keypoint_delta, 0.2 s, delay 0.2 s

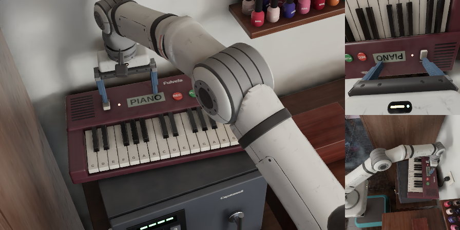R -157 765 797, -1 100 0, -98 -1 -18, 110. Camera 836, -5 73 68, 100 7 0

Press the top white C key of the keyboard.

R541471486500500501500501500
